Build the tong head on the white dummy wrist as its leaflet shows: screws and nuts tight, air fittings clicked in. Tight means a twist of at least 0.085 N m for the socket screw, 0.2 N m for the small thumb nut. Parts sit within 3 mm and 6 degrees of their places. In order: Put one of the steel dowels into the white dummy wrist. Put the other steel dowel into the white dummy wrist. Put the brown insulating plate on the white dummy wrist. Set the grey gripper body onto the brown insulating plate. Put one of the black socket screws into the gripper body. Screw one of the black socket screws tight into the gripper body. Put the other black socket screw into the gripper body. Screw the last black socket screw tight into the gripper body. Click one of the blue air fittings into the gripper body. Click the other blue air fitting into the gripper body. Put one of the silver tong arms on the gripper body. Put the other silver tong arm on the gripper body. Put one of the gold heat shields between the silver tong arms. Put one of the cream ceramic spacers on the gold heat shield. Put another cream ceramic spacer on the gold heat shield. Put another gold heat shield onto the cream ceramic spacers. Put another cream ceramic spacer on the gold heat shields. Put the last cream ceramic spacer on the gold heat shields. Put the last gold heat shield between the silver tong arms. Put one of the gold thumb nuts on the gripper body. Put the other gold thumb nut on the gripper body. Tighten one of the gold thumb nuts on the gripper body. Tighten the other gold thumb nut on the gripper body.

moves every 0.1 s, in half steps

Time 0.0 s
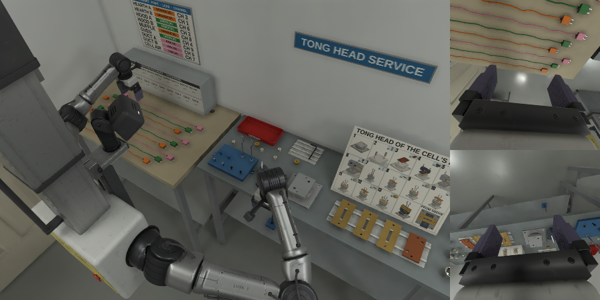C548 R519744395500600500418500557094e530733322 L369740562500600500582500443094e319721503

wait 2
R501500504502500500500
R502502510506500499500
R502504518510500498500
R503506526513500495500
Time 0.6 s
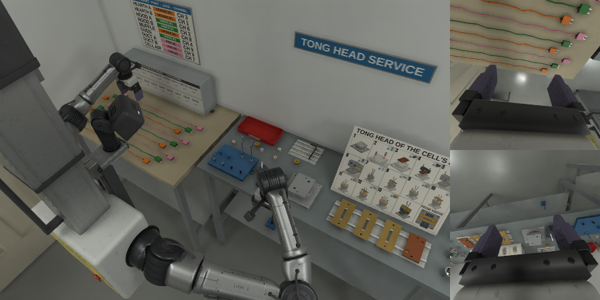C548 R520745396501600503418499557094e530734322 L369740562500600500582500443094e319721503

R505506534515498495500e501502506
R506506540519498494500e501500504
R508504545525498493500e500500502
R509504551529496490500e500504502
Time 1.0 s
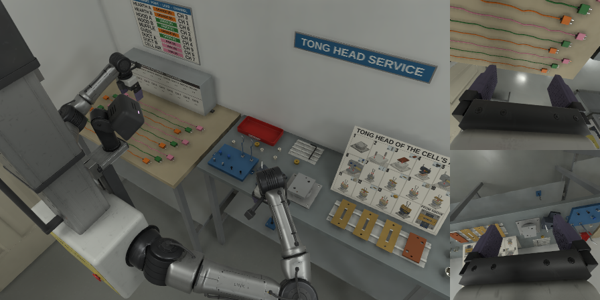C548 R521746404504599514417495556094e530734324 L369740562500600500582500443094e319721503

R511502559532496487500e501504504
R512498565534494487500e501504506
R511492569537492484500e501506506
R511488571541490481500e500506510
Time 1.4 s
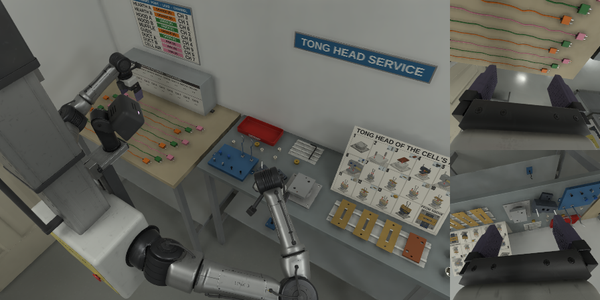C548 R523746418513591540414490550094e531735325 L369740562500600500582500443094e319721503

R510482576544486478500e500506508
R507474578546484478500e501506506
R502468577548482475500e500508510
R495460575549478471500e500508510
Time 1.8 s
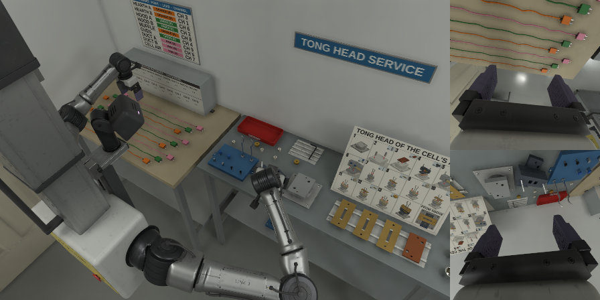C548 R524742432519574564409490539094e531737327 L369740562500600500582500443094e319721503

R489454572550476467500e501506512
R482444567552474464500e502506508
R472440559553470462500e500508510
R460434552553466460500e500506510
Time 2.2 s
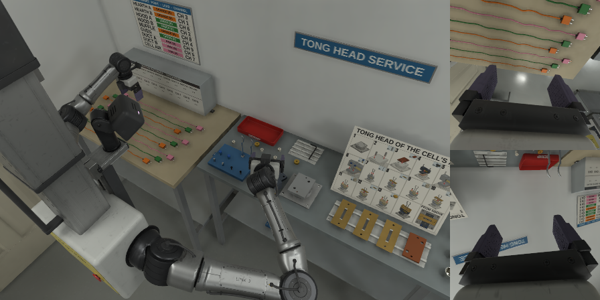C548 R521730447518538591402504518094e531738330 L369740562500600500582500443094e319721503

R448434542552464458500e500506510
R435434532554462454500e501504512
R425442520553458452500e500506510
R412450509549454451500e501508512
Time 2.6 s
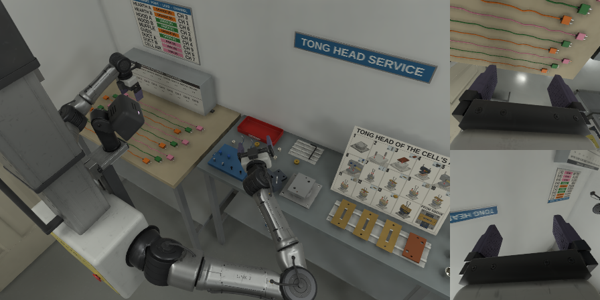C548 R508717454498499600405532498094e531739332 L369740562500600500582500443094e319721503

R403462494546452449500e500508510
R394474482544450448500
R389490470542448446500
R389502460539446445500e501500516
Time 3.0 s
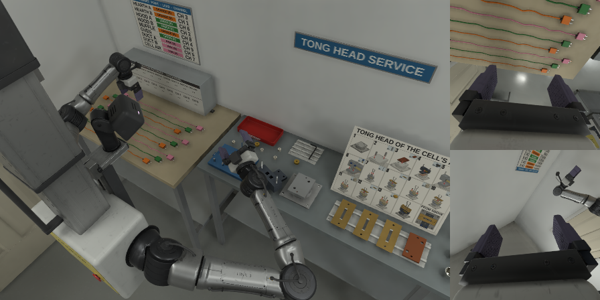C548 R487712451459477588428567484094e531740335 L369740562500600500582500443094e319721503

R393514449536444441500e503496514
R400528442531442436500e503492516
R413542437525444433500e505482513
R429556437518448431500e505478513
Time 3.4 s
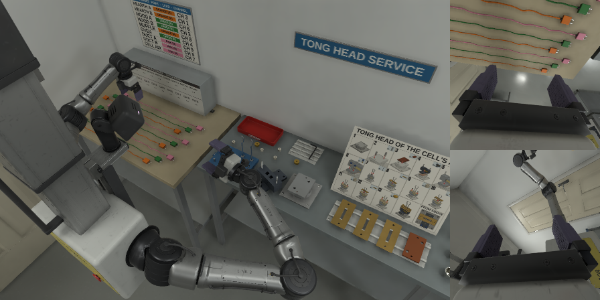C548 R469715442424483563465592482094e532739338 L369740562500600500582500443094e319721503

R451568441512452430500e505478513
R472578445505456429500e504476511
R493586450501462426500e503474514
R513586456497468427500e504474509
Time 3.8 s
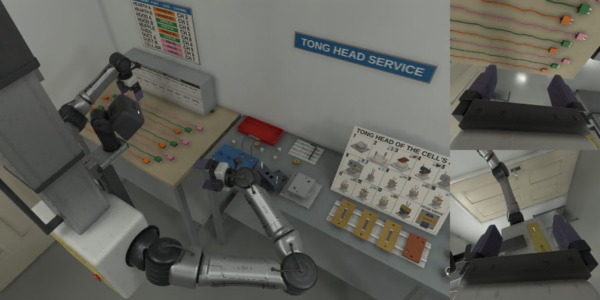C548 R460732428409528532525596487094e533734340 L369740562500600500582500443094e319721503

R529582463493472430500e506476507
R542574467491478430500e504476507
R553566472490482433500e502478510
R562556476488488435500e501480512
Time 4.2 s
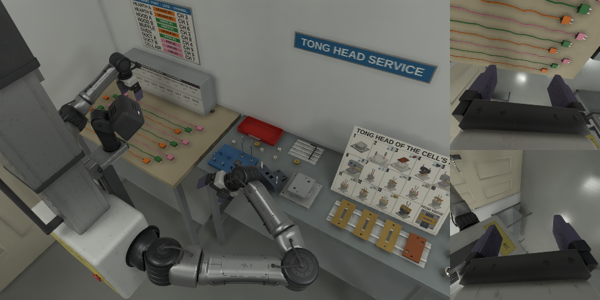C548 R466746422426566517565575490094e534729341 L369740562500600500582500443094e319721503

R568546481487492439500
R570534483490494443500
R568524485491498449500
R565516488490500453500
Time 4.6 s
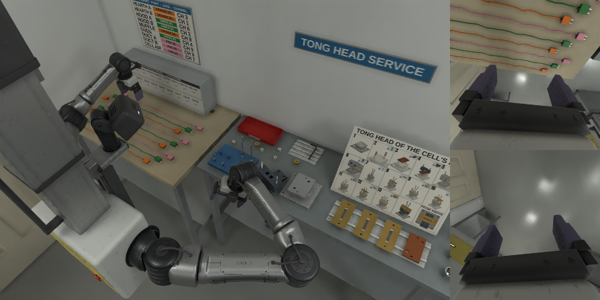C548 R482756418463593507592537490094e534726342 L369740562500600500582500443094e319721503

R557510490491502459500
R552504493492502465500
R545502492495504468500
R538500494497504474500
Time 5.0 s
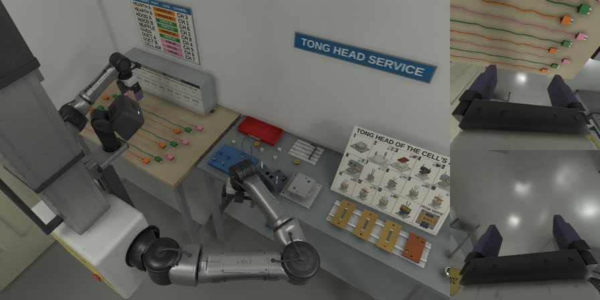C548 R493757416489599502598511487094e534723343 L369740562500600500582500443094e319721503

R527498494496502480500
R520498496497502486500
R512498499498502492500
hold
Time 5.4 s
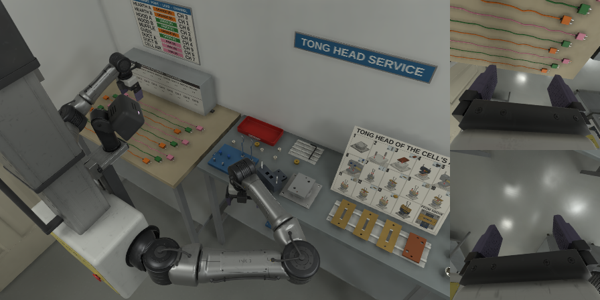C548 R498757415500600500599500485094e534722343 L369740562500600500582500443094e319721503

hold
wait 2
L502500502502500500500
L503500505506500499500
L506500511510502498500
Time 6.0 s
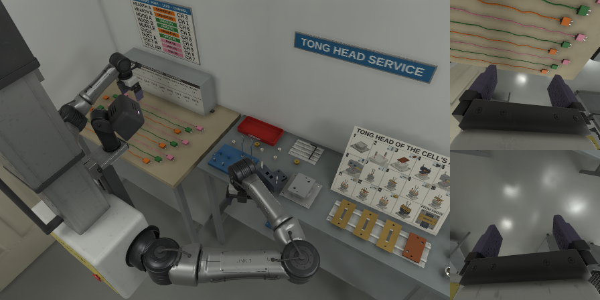C548 R498757415500600500599500485094e534722343 L370740562501600502582501443094e319721503

L511500514514502499500
L516500519520504498500
L520498524524504497500
L520494528530506496500
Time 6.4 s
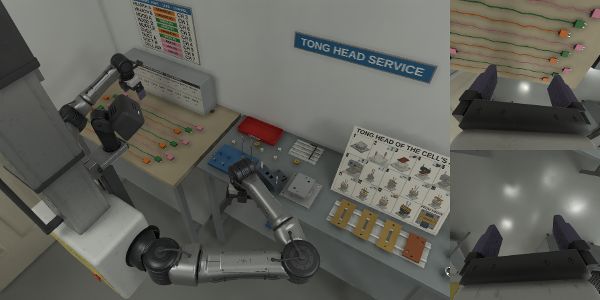C548 R498757415500600500599500485094e534722343 L372740565502599513581506442094e319722503

L527490529534508495500
L531486532538510494500
L536480533541512493500
L542472534547514492500
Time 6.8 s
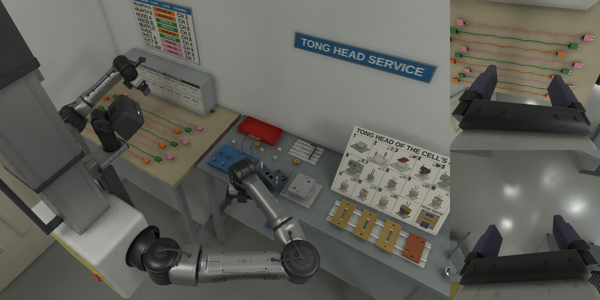C548 R498757415500600500599500485094e534722343 L378737572507593536578518440094e318723503

L547464531551518491500
L553458528553522489500e487498497
L559450520555526488500e489500496
L564442511557530490500e493508497
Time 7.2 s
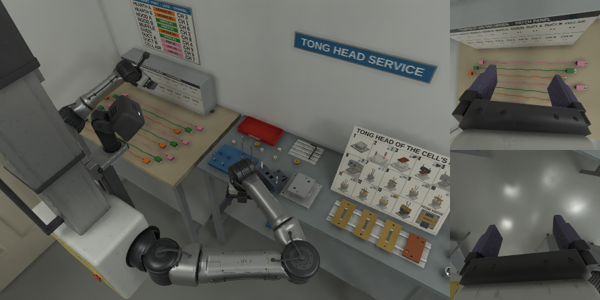C548 R498757415500600500599500485094e534723343 L388730578519574565571535439094e317723503

L570442501559532489500e493512497
L570448493557536490500e487512495
L563460489553536489500
L555472488551538489500
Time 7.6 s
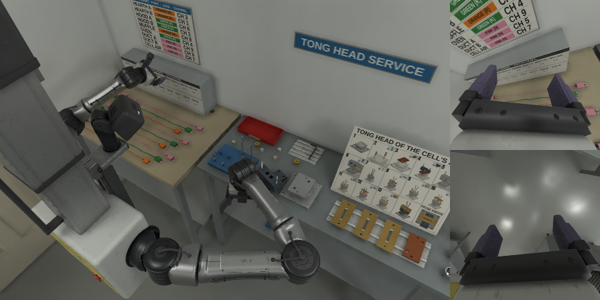C548 R498757415500600500599500485094e534722343 L403717578544537582559557442094e315726502

L547492490545536490500
L537508492541536493500
L532518489540536494500
L525524482540536494500
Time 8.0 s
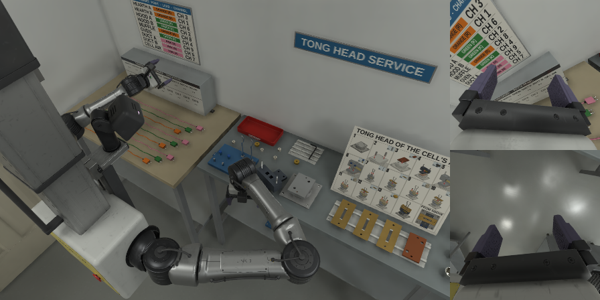C548 R498757415500600500599500485094e534722343 L412717576566510575548571448094e313732501

L522528471540538496500
L518532461540540496500
L516534452542542497500
L519534435545544499500
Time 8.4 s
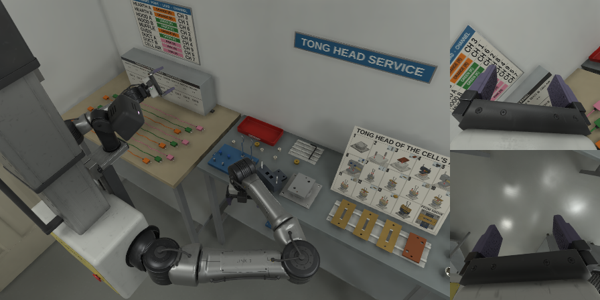C548 R498757415500600500599500485094e534722343 L416724568584489553537583459094e310739498

L532524403553550501500
L552508360569560506500
L567496316584568509500e511508502
L566496292592572509500
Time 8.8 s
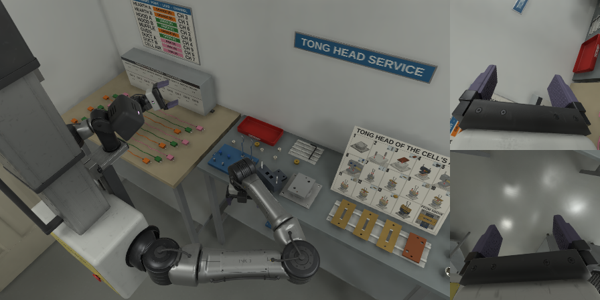C548 R498757415500600500599500485094e534722343 L425726541597478508523597490094e310744497

L552508282596574510500
L531522289596574510500e523482513
L507538304592574509500e525484513
L489554324590572507500e527484513
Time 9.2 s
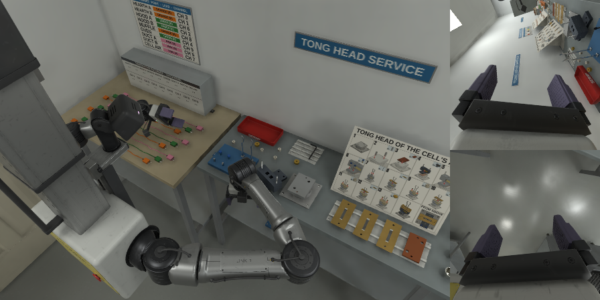C548 R498757415500600500599500485094e534722343 L432731499587500450525587542094e314741499

L474566350586570508500e525480513
L461572375584568509500e527480513
L453572404580564510500e525482511
L448572427576560510500
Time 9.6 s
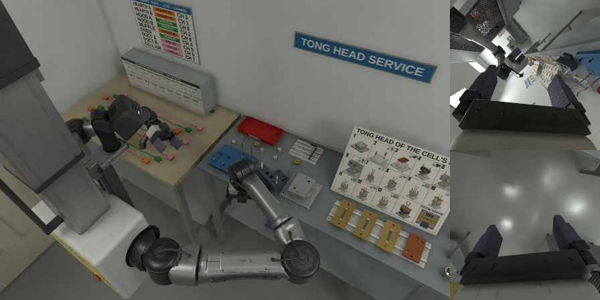C548 R498757415500600500599500485094e534722343 L425745472555542428548555568094e319738502

L448568450572556509500
L449560470568554510500
L452552486564548511500e522484508
L454544497559544510500e520486506
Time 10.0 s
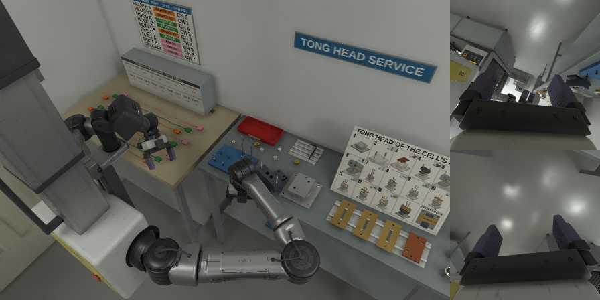C548 R498757415500600500599500485094e534722343 L414758465526577442571526566094e322734503

L460536506555540509500e513490505
L466526513551534510500
L471520516545530509500
L475514518541526508500
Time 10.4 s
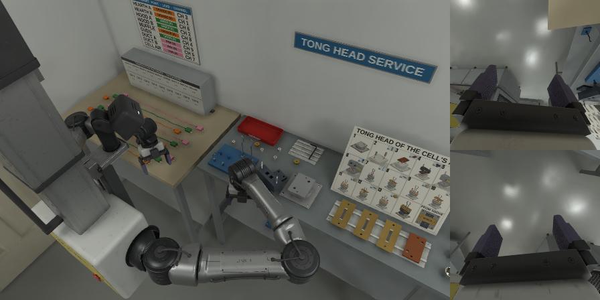C548 R498757415500600500599500485094e534722343 L407764467509595470585509552094e325731504

L479508519536522507500
L483504518532518505500
L487502515526514505500
L488500513522512506500
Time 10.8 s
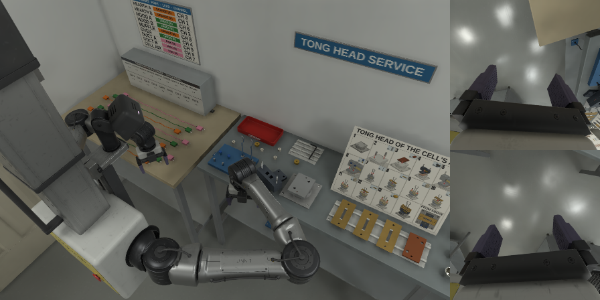C548 R498757415500600500599500485094e534722343 L403765471502600492591501541094e327728505

L492500510515508505500e508504500
L495500507511506502500e506504499
hold
hold
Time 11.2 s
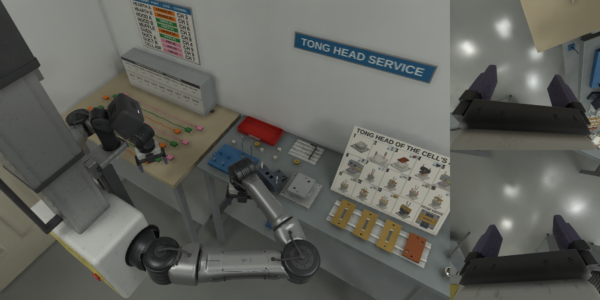C548 R498757415500600500599500485094e534722343 L402766472500600500593500536094e328728505

hold
hold
B502500498
B509500488
B520500473
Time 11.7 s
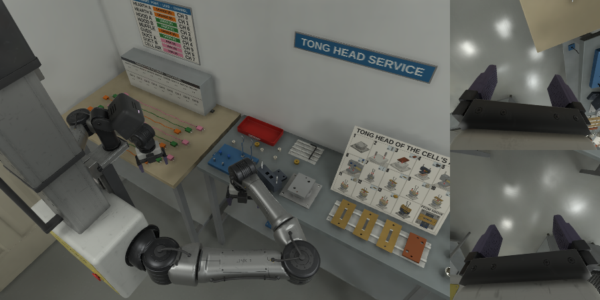C548 R498757415500600500599500484094e535722342 L403766473500600500594500535094e330728507

B533500457
B544502444
B553504433
L501498504 B557506427
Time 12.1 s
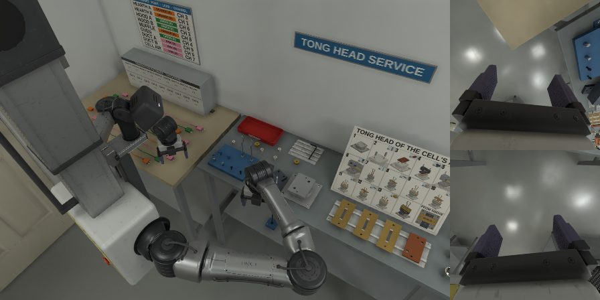C548 R513757411500600500595500469094e538722334 L428766483500600500598500521094e360729527

B558509425
B555512428
B549513434
B541513444
